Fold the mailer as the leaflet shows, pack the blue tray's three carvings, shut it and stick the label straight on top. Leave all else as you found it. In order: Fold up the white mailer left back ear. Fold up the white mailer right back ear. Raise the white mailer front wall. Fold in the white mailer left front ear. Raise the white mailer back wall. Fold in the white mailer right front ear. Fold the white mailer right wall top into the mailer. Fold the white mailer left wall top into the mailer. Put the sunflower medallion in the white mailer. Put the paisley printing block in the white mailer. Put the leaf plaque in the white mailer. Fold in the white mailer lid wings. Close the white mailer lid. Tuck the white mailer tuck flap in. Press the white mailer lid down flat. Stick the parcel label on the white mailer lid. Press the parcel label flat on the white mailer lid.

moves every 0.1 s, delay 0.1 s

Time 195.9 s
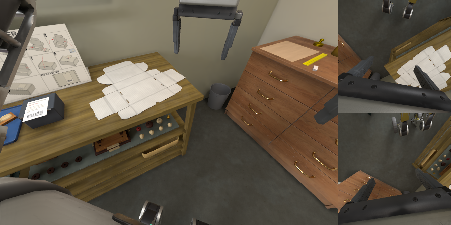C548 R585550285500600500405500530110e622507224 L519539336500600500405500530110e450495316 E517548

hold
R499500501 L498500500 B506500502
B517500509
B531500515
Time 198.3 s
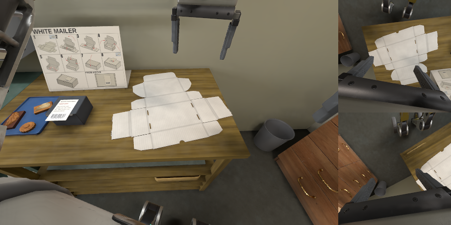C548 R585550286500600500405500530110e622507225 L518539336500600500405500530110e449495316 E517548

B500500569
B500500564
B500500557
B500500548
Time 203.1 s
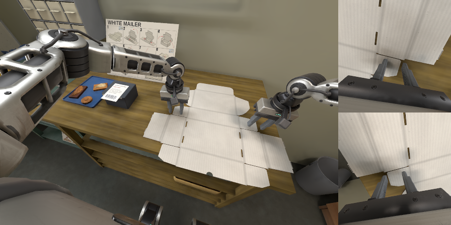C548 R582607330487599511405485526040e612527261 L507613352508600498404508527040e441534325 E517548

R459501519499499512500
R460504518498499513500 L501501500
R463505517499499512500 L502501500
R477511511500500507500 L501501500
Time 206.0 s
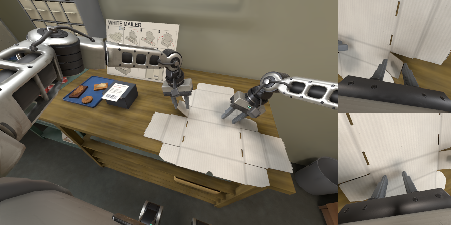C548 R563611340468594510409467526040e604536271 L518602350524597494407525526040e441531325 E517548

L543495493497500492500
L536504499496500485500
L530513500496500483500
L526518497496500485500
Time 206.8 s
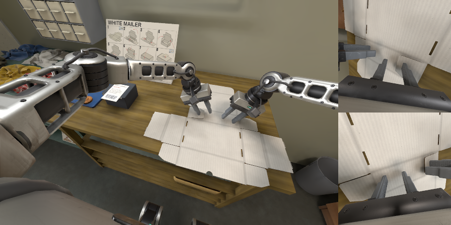C548 R563610340468594509409467526040e603536271 L539609347548587487417550524040e450544324 E517548

R514484497499500497500e506486495
R531488491498500493500e511484489
R540497486498500490500
R544505485497500488500
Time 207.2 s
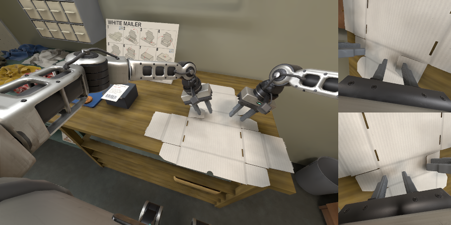C548 R573606336477597507407476526040e607530267 L540609347548587487417550524040e450544324 E517548

R544509484496500488500
R541510486496500488500
R524515491498500492500
R507519498
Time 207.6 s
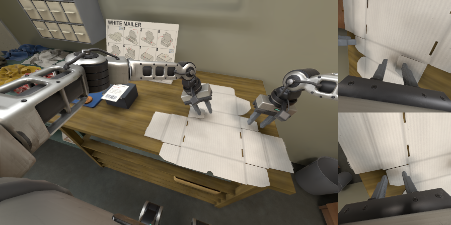C548 R589610330492600503404492527040e610529264 L540609347548587487417550524040e450544324 E517548

R500514500
R499505501
hold
hold
R496501502
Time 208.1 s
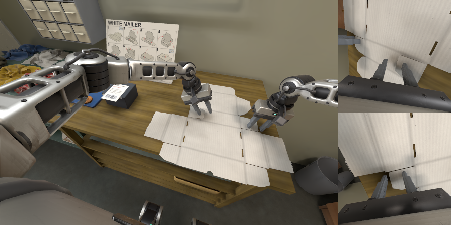C548 R589614330493600502404493527040e609531265 L540609347548587487417550524040e450544324 E517548

R492501504500501501500
R493498503
R496493502
R496486502
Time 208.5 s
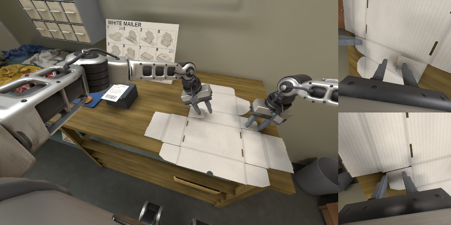C548 R588613331493600502404493528040e609530265 L540609347548587487417550524040e450544324 E517548

R493480502
R489477503501500502500
R486477504501500503500
R488484504501500504500e499492501
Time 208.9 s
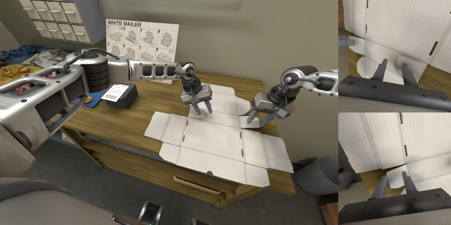C548 R585604331492600503404491528041e609526265 L539609347548587487417550524040e450544324 E517548

R494495502501499504500
R509513498502499508500
R522528495503500513500
R517529495502500511500 L500506499499500500500
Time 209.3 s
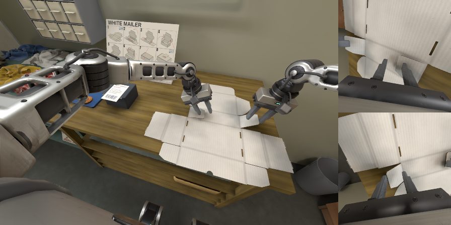C548 R586605331482598505406482527040e612530261 L540609347548587487417550524040e450544324 E517548

R505519499502500505500
R493506503
R488494504
R484482505
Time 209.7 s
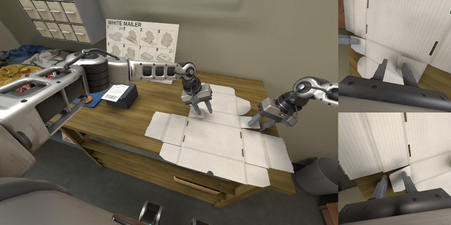C548 R587611331475597507407474527040e612533261 L540609347549586487417550523040e450544324 E517548

R480474506
R467475509
R457483513500500502500e485488518
R459495517501500508500e486502517
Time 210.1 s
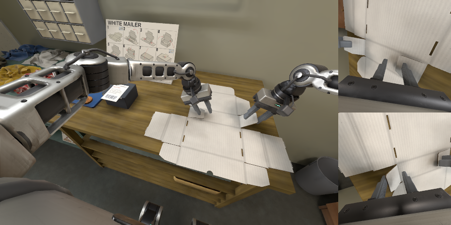C548 R576601334475597508407474527040e609527265 L540609347548587487417550523040e450544324 E517548

R467506519503501514500e491518510
R473518516502505516500e493522506
R476521512499510514500e493521505
R487497507497514510500
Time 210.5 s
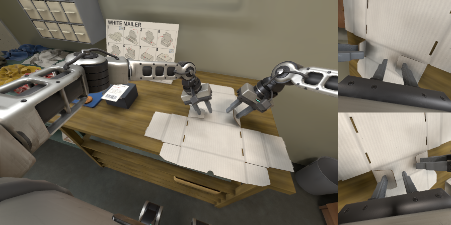C548 R562605341458590512415457531040e605536269 L540608347549586487417550523040e450544324 E517548

R498471501495516508500
R504460497495516508500
R503466493494516508500 L499504498499499501500
R497481483494516508500 L499493498495494502500
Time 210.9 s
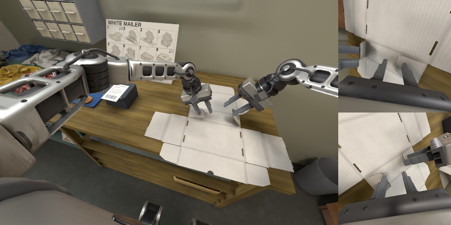C548 R561593341450585517432449553040e610530264 L540609347549586487417550523040e450544324 E517548

R491495473494516508500 L498481498491488503500
R488505466494516507500e518495473 L498471500491485504500e498480503
R486510463494516507500e516496473 L498470500491484504500e499477503
R485511462494516508500e515500472 L498472499490484504500
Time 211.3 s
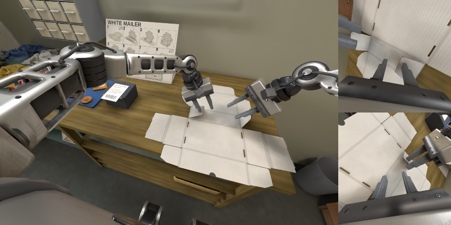C548 R556592329445581522454449572040e617528252 L539600347547587486412547501040e449536325 E517548

R485512462494516508500e513500474 L498476497490485504500e498490501
R485512462494516508500e510498477 L497486491490485503500e495489501
R485512462494516508500 L497497485490484503500e494490501
R486512462494516508500 L497506480491484504500
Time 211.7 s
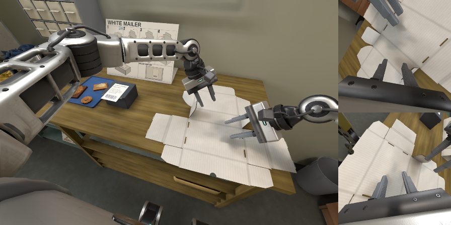C548 R550597312442576530480451585040e622528241 L538591344545588483413540473040e447531325 E517548

R486512462493516508500e507506479 L497512475491485504500
R485511462493516507500 L497514474490485503500
R485512462494516507500 L496515474490485503500
R485512463494516508500 L496515474490485504500
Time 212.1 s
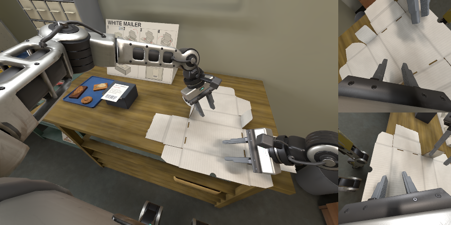C548 R543602295442572537506459591040e625532231 L536597333545588481420530448040e444531325 E517548

R487510466494515508500 L497514475490484504500
R493506480497510504500 L498516478490484504500
R498502494 L498519483490485504500
L499524490490485504500
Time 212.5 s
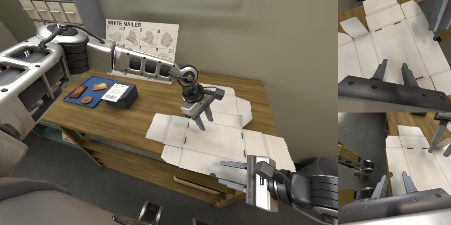C548 R538606283443570543526465590040e625540223 L535603323544587479434516427040e443532325 E517548

L500527496491485504500
L500524499492487503500
L500518500494490502500
L499513500
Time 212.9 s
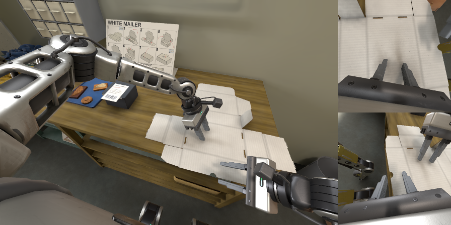C548 R538606283443570543526465590040e625540223 L535613321545586476450502413040e445537325 E517548

hold
L499513499500499501500
hold
hold
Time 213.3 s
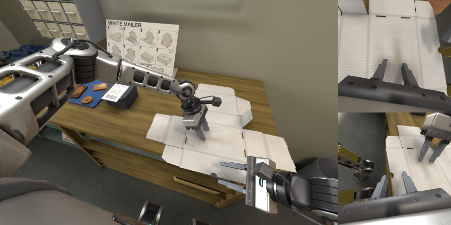C548 R538606283443570543526465590040e626540223 L535613322545586476453500412040e445537325 E517548

hold
hold
R501501501
R501501502
hold
R501500501
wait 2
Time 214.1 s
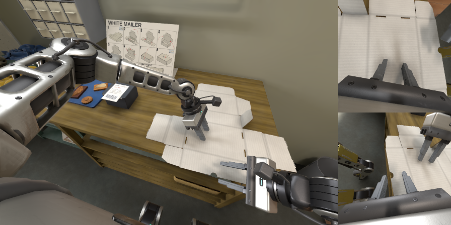C548 R539606284443570543526465590040e626540223 L535613322545586476453500412040e445537325 E517548

R506502499501499500500
R510505497503497499500
R508512498505498499500
R503519501506499499500
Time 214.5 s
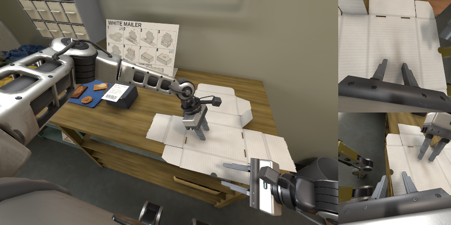C548 R541609283443569545523461589040e626540220 L535613322545586476453500412040e445537325 E517548

R501517503
R501510505501500500500
R503504510
R504499514
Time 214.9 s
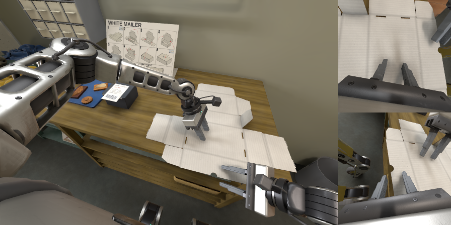C548 R542614285443567547523458588040e625543221 L535613322545586476453500412040e445537325 E517548

R503491511
R502484507499500500500
R503476513496502498500e501488505
R504473519492503497500e500484514
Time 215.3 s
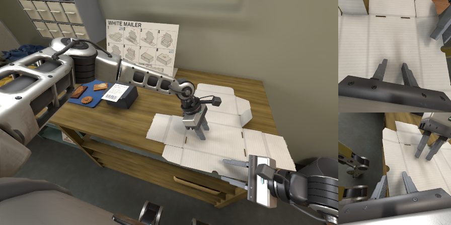C547 R543607288445570545523461589041e626539224 L535613322546586477454501411039e445537325 E517548

R504475525489502497500
R506482530486503497500
R507493534485503497500 L499513495
R507503530484502497500
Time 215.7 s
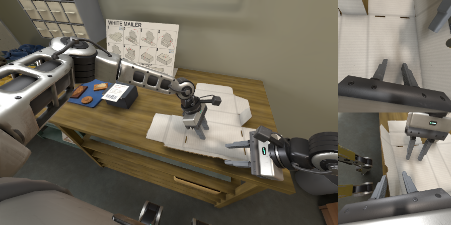C548 R545599299449580530524480595041e624531237 L535613322546586477454501411039e445537325 E517548

R501518512483502497500
R495528493484502498500
R496521491490501499500
R500509497
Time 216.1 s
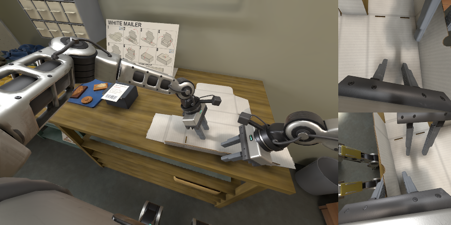C548 R544607299451586513525500597041e620532247 L535613322546586477454501411039e445537325 E517548

hold
R501502501
R501501502500500500460
hold
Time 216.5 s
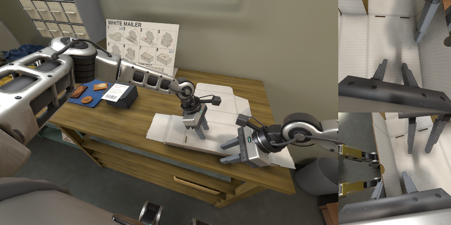C548 R544608299451586512525500597023e620532247 L535613322546586477454501411039e445537325 E517548

R501502502
R499502498499500500500
L497510498500500502500
L491499496498494504500
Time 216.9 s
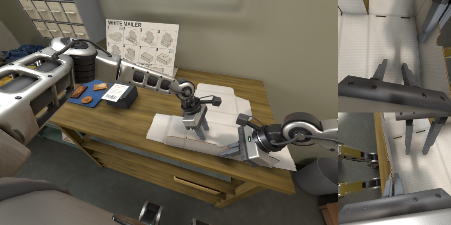C548 R545607300452586514525499597002e620532247 L535612322545586476454500411040e445537325 E517548

L484485493496487505500
R500505499 L483472494496484505500
R500507499 L484467494496484505500e486466498
L483470494496484505500e484467496
